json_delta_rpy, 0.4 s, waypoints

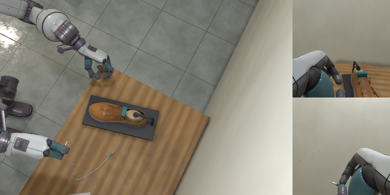R 691 -332 497, 62 12 -78, 78 -21 59, 0, tips 25 46 133, 28 66 136, 9 56 79. L 693 73 148, 32 -57 -76, -95 -15 -28, 3, tips 24 -41 133, 27 -75 135, 8 -55 93. Base. Camera 935 -516 1613, -2 35 -94, 98 19 5

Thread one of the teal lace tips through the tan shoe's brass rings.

{"right": {"position": {"x": -16.2, "y": 17.4, "z": -100.4}, "rotation": {"roll": -1.4, "pitch": 4.7, "yaw": 0.2}, "thumb": {"thumb_x": 1.1, "thumb_y": 4.6, "thumb_z": -2.5}, "index": {"index_x": 0.4, "index_y": -3.9, "index_z": -2.0}, "middle": {"middle_x": 0.0, "middle_y": -0.4, "middle_z": 0.0}}, "left": {"position": {"x": 0.2, "y": 0.1, "z": -0.1}, "thumb": {"thumb_x": -0.1, "thumb_y": 0.2, "thumb_z": 0.1}, "index": {"index_x": -0.1, "index_y": -0.2, "index_z": 0.1}, "middle": {"middle_x": -0.1, "middle_y": 0.0, "middle_z": 0.6}}, "base": {"forward": 0.2, "left": 0.2, "turn_left": 0.0}}
